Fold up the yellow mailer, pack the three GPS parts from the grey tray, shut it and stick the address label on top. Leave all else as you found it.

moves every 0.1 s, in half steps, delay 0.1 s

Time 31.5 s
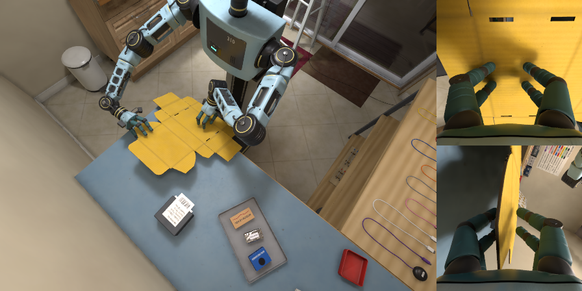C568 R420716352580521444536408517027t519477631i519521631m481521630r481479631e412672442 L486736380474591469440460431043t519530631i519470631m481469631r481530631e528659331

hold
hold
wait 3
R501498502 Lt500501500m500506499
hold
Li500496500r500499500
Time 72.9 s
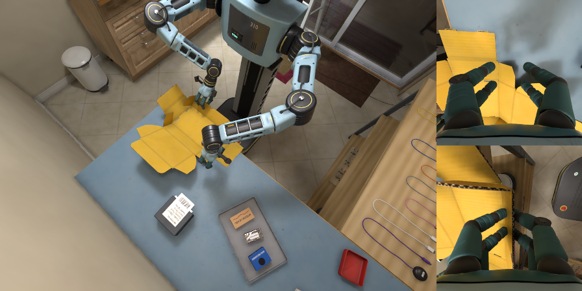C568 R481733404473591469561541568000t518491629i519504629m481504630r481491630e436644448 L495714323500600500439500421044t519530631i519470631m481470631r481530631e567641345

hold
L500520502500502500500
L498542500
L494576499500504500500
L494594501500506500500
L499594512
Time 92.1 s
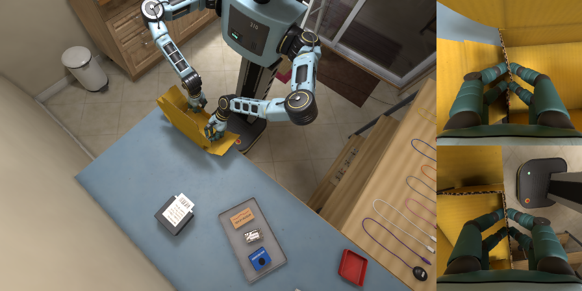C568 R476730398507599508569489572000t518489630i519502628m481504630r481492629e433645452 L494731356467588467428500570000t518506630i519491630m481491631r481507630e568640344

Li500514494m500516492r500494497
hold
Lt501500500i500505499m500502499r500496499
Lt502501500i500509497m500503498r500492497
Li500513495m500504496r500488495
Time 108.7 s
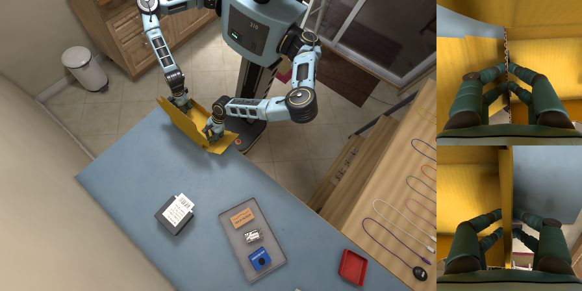C568 R456732397504600496425506565011t519485627i519513627m481513626r481485628e427644464 L495730357481597483428498570000t519502630i519490630m481493629r481505629e568638345

R494418507506500508500e501452502
R485436513507500506500t500500501i500501501m500501501r500499500 Le496498501
R475466519t500496503i500506503m500505503r500496502
R474494521t500494503i500508503m500508503r500494502
R482514514t500494503i500508503m500508503r500494502
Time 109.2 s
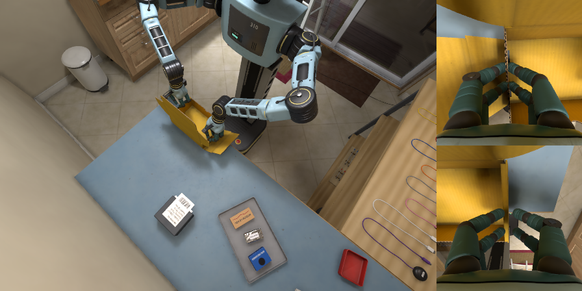C568 R454718399500600500424500565013t519485628i519514628m481514627r481485628e427636465 L495730357480597483428498570000t519502630i519490630m481493629r481505629e567637345

R492522508t500495502m500506502r500495501
R497526503i500504501r500496501
R500524502t500497501i500502501m500502501
hold
R497522503t500496502r500496502
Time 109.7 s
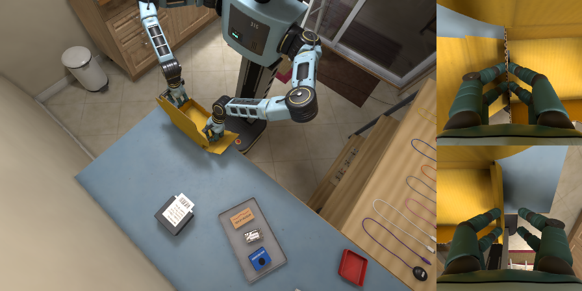C568 R452720400500600499424501565026t519480630i519522630m481522630r481480630e426637467 L495730357480596483428498570000t519502630i519490630m481493629r481505629e567637345

Rr500495502
Rt500495502
Rt500494502r500494503
R497518503t500494503
R497506503t500494503r500493503
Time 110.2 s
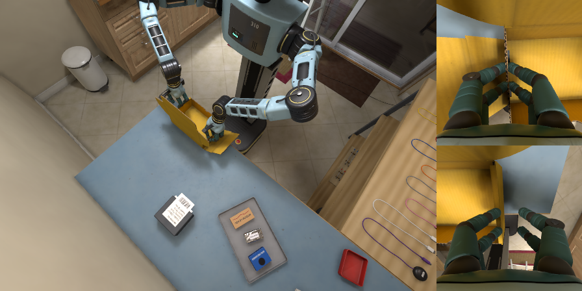C568 R452720400501600498424502565027t519479630i519523631m481522631r481480630e426637467 L495730357480597483429498570000t519502630i519490630m481493629r481505629e567637345

R502494500503500503500t500494503r500493503
R515490489t500494502r500493503
R532492479
R532514479t500499500r500501500
R524540485t500503499r500504498
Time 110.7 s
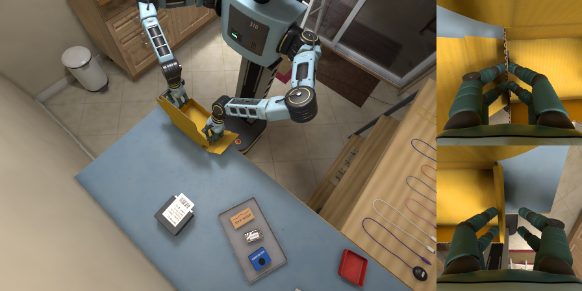C568 R453719399500600500424500565033t519473633i519523631m481522631r481473633e427637466 L494730357481597483428498570000t519502630i519490630m481493629r481505629e567637345

R512556495
R504556501t500503499m500501500
R503538503
R501520502
hold
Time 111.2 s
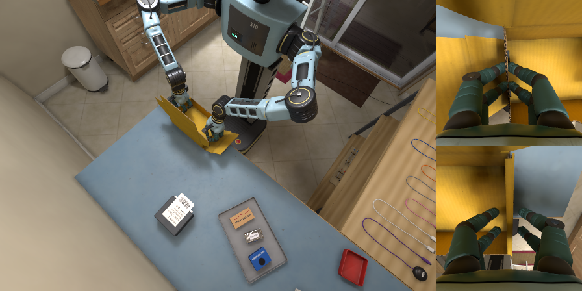C568 R456728397500600500424500565030t519476631i519523631m481523631r481477631e428641461 L495730357481597483429498570000t519502630i519490630m481493629r481505629e567637345

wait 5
R500500502
hold
hold
Rt500506500i500495500m500496500r500505500 Lt500488494i500521489m500521488r500478486
Lt500501500i500501500m500501500r500501500
Rt500506500i500495500m500496500 Lt500502500i500498500m500498500r500502500
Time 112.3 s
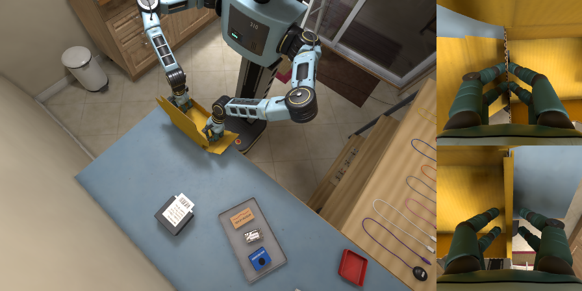C568 R455729397500600500424500565028t519478631i519522631m481523631r481478631e428641461 L495730357481597483429498570000t519503630i519490630m481492629r481505629e567637345

Rt500506500i500495500m500496500r500505500 Lt500504500i500496500m500496500r500504500
Rt500506500i500495500m500496500r500505500 Lt500514500i500489500m500489500r500510500
Rt500506500i500495500m500496500r500505500 Lt500525500i500474500m500473500r500526500
Rt500506500i500495500m500496500r500505500 Lt500529500i500474500m500473501r500527501
Rt500506499i500495500m500496500r500505500 Lt500520500i500484500m500482501
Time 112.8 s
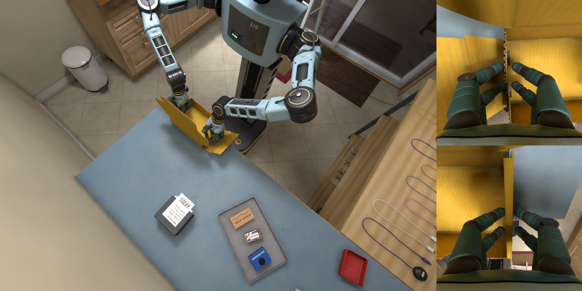C568 R455729397500600500424500565011t519487631i519515631m481517631r481485631e428641461 L495730357481597483429498570021t519516631i519479631m481482630r481516630e567637345

Rt500500499i500495500m500496500r500505500 Li500495500
Ri500500499m500496500r500505500 Lm500495500r500504500
Ri500500499m500496500r500501500 Lm500496500
Rt500501500i500497499m500499500r500502499 Lm500496500
Rt500512495i500481492m500484492r500518491
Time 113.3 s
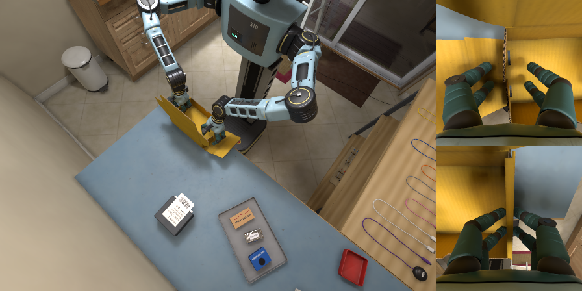C568 R455728397500600500424500565009t519488631i519513631m481513631r481489632e428641461 L495730357481597483429498570055t519536631i519464631m481464631r481536631e567637345

Rt500522488i500466480m500469481r500533479
Rt500528482i500459469m500461470r500541468
Rm500462471r500539469
Rt500526484m500463472
hold
hold
Lm500499501
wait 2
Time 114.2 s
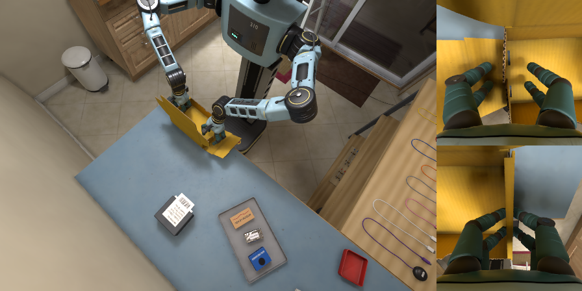C568 R455729397500600500424500566002t519491630i519510631m481510630r481491631e428641461 L495730357481597483429498570055t519536631i519464631m481463631r481536631e567637345

L503490503
L507476504498498500500
L511456505498494500500m500500499
L517436508496492499500m500501499
L518430509496490499500
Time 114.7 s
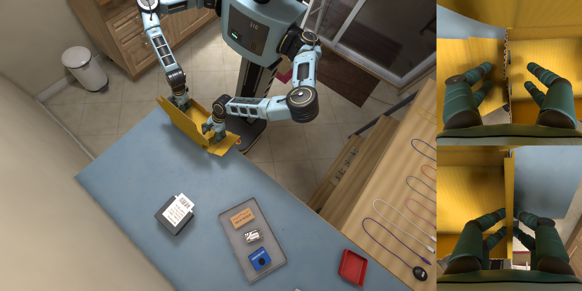C568 R455729397500600500424500566002t519491630i519510631m481510630r481491630e428641461 L495727357481596482428498569055t519536631i519464631m481462632r481536631e568636345

L518434509m500501500
L520442501503494497500
L527446490515496491500
L545442476530498487500
L565434460543502484500
